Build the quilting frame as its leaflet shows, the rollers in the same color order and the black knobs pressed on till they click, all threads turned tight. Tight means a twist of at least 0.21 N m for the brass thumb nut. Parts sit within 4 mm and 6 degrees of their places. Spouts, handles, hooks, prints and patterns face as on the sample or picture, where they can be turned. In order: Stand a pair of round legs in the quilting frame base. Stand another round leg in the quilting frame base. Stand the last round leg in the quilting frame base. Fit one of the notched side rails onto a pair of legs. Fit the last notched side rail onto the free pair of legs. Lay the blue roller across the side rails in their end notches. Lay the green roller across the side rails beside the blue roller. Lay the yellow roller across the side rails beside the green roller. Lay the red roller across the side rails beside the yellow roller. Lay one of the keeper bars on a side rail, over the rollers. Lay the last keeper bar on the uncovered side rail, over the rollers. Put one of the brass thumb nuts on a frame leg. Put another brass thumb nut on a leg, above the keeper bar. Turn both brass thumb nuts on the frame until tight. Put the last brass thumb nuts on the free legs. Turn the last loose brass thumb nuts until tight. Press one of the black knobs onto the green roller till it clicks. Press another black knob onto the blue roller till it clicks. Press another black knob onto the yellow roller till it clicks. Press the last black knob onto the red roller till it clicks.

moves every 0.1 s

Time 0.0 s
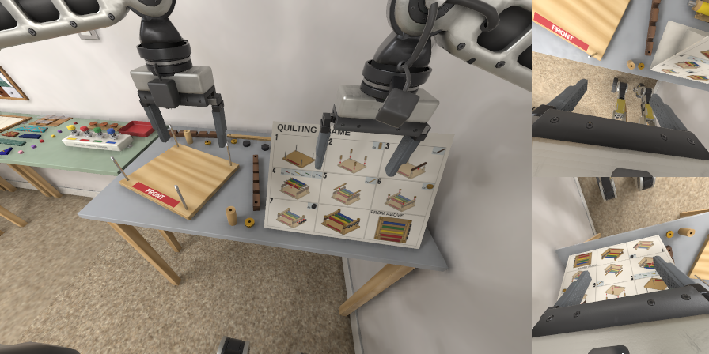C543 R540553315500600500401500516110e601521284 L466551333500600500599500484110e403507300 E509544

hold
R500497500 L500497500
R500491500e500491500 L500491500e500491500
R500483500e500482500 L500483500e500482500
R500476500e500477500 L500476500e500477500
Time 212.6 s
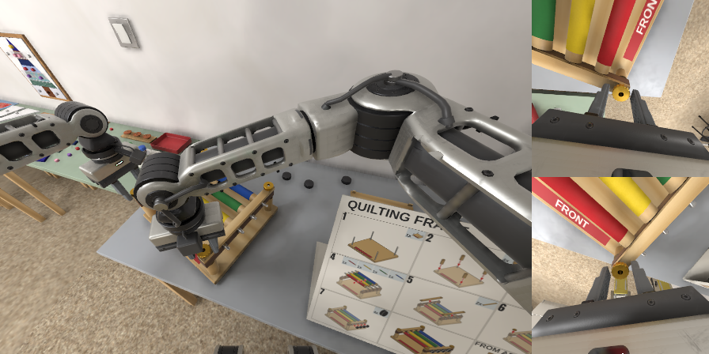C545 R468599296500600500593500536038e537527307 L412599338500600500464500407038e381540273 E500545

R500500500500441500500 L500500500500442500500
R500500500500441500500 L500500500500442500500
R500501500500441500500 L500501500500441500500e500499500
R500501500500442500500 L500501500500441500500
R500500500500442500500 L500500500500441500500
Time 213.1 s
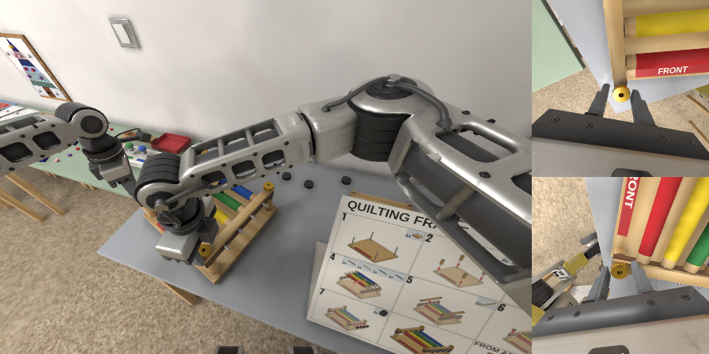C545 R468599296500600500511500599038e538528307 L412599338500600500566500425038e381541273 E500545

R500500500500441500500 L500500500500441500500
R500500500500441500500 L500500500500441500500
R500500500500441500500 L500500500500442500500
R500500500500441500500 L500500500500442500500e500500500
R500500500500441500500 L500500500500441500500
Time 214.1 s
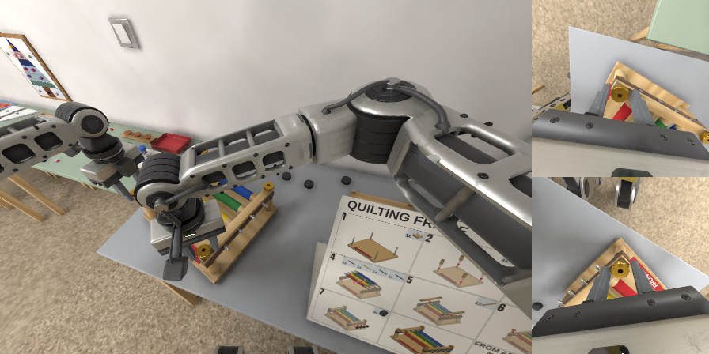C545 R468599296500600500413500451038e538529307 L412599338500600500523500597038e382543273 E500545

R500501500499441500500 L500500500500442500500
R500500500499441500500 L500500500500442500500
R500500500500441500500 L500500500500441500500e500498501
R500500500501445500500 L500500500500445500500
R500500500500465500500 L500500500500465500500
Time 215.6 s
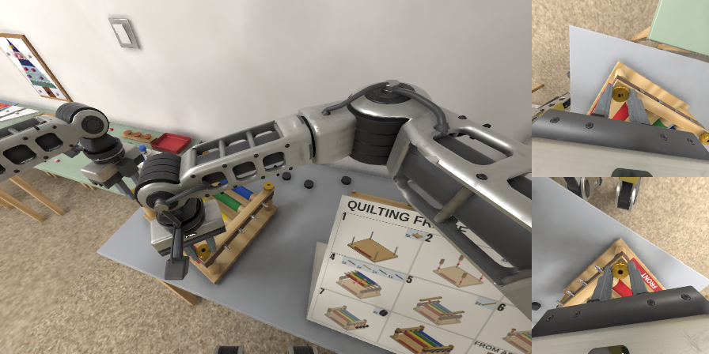C545 R468599296500600500405500469027e538529307 L412599338500600499541501591027e382544273 E500545

R500500501500557500500 L499500501500556499500
R500500501500556500500 L499500501501556499500
R500500501500556500500 L499500501501556500500
R500500501500557500500 L499500501500556500500
R500500501500557500500e500496500 L499500501500556499500
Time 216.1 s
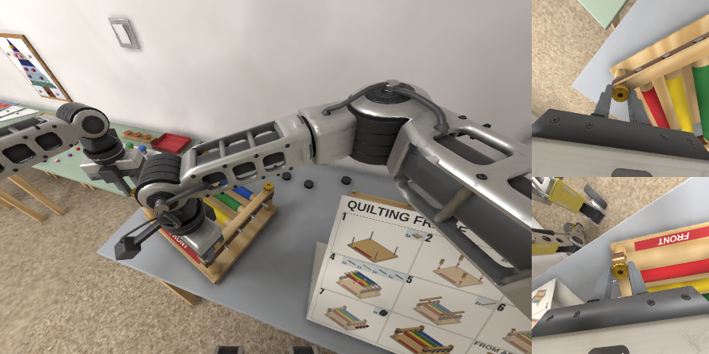C545 R468599296500600500426500567027e538529307 L412599338500600499600501510027e382543273 E500545

R500500501500556500500 L499500501500556499500
R500500501500556500500 L499500501500556499500
R500500501500556500500 L499500501500556499500
R500500501500557500500 L499500501500556499500
R500500501500557500500 L499500501500556499500e499497500
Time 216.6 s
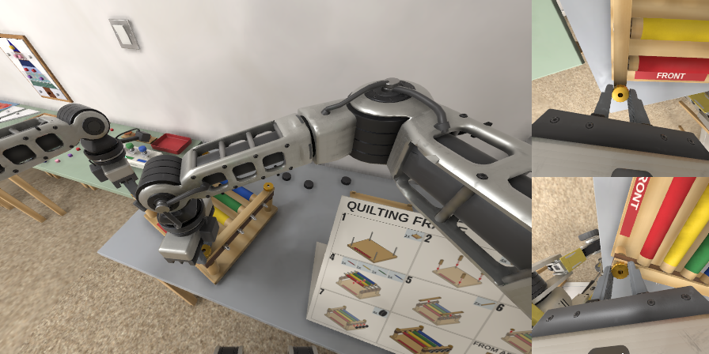C545 R468600296500600500521500598027e538529307 L412600338500600500558500419027e382542273 E500545

R500500501500556500500 L499500501500556499500
R500500501500556500500 L499500501500556500500
R500500501500556500500 L499500501500556500500
R500500501500556500500e499495499 L499500501500556500500e500496501
R500500501500557500500 L499500501500556500500
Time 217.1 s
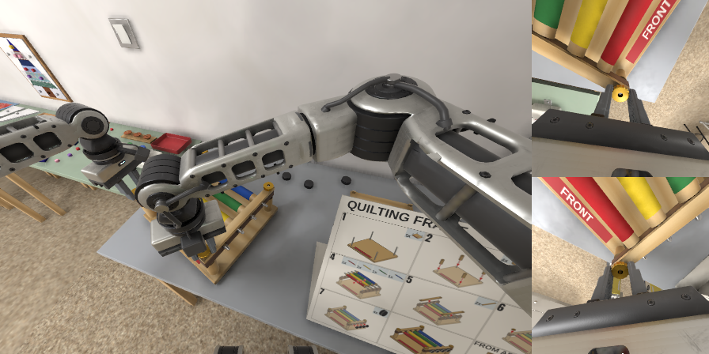C545 R468599296500600500595500531027e537528307 L412599338500600500459500409027e381541273 E500545

R500500501500557500500 L499500501500556500500
R500500501500556500500 L499500501500556500500
R500500501500556500500 L499500501500556500500
R500500501500557500500 L499500501500556500500
R500500501500557500500 L499500501500556500500
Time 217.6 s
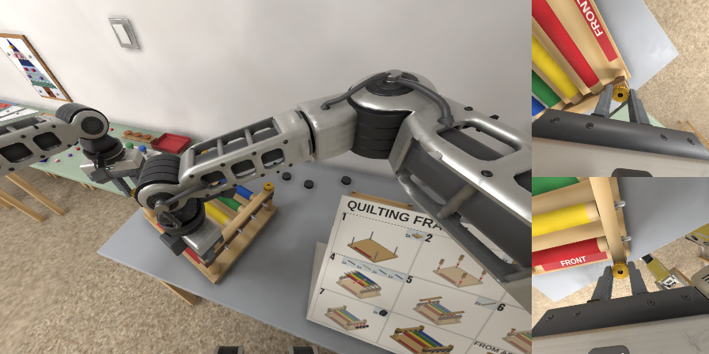C545 R468599296500600500574500433027e537526307 L412600338500600500401500489027e381541273 E500545

R500500501500552500500 L499500501500552500500e500497501
R500500501500533500500 L499500501500533500500
L499500501500512500500
R500500501500502500500
hold
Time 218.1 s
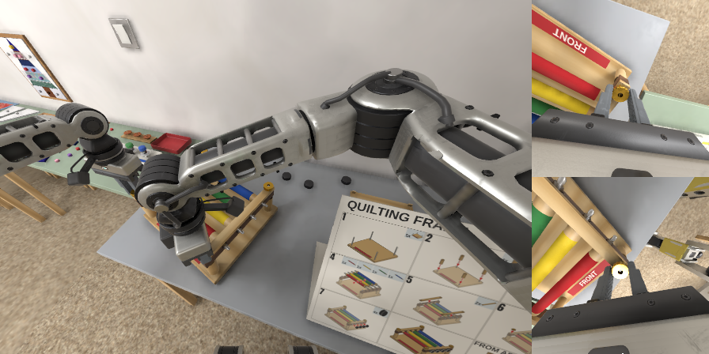C545 R468599296500600500542500409027e537526307 L412599338500600500404500529027e381540273 E500545

R500500501500496500511 L499500501500496500511
R500500501500477500500 L499500501500476500500
R500500501500455500500 L500500501500455500500
R500500500500445500500 L501500500499446500500
R500500500500444500500 L500500499499444500500e500500500
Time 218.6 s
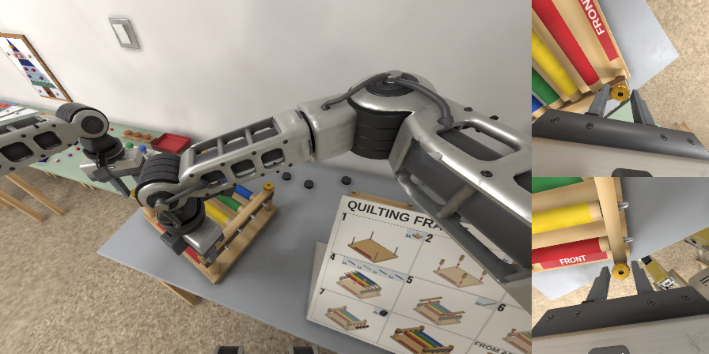C545 R468599296500600500588500453038e537527307 L412599338500600499406500465038e381541273 E500545

R500500500500444500500 L500500500500444500500
R500500500500444500500 L500500500500444500500
R500500499500443500500 L500500500500444500500
R500500499500443500500 L500500500500444501500e500499500
R500500500500444500500 L500500500500444500500
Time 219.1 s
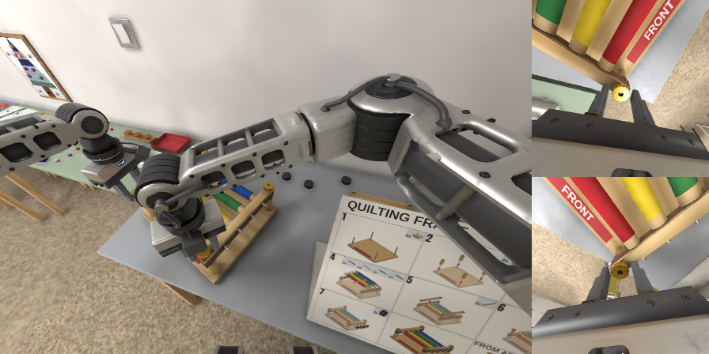C545 R468599296500600500585500553038e537528307 L412599338500600500483500401038e381541273 E500545

R500500500500444500500 L501500500500444500500
R500500500500444500500 L500501500500444500500
R500500500500444500500 L500500500500444500500
R500500500500444500500 L500500500500444500500
R500500500500444500500 L500500500500444500500e500499501
